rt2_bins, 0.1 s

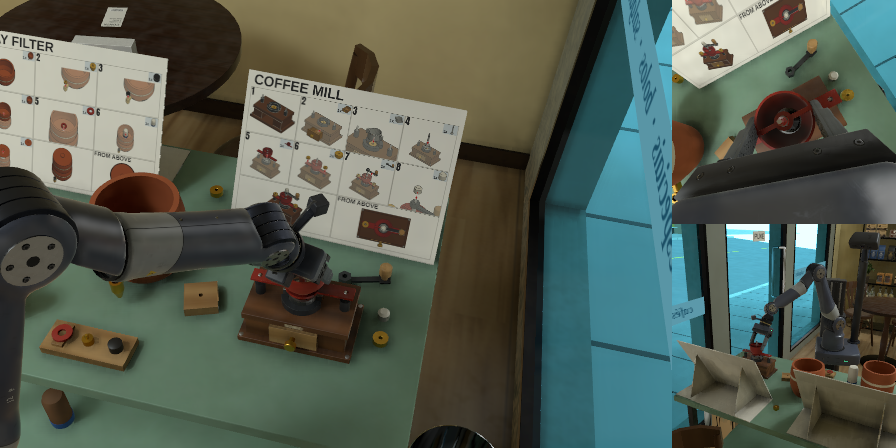R 421 -431 150, 46 -27 -85, -51 -86 0, 74. Base. Camera -310 -381 995, 70 -9 -71, -9 -100 4

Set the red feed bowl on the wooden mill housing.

0 129 128 126 128 128 128 107 128 128 128
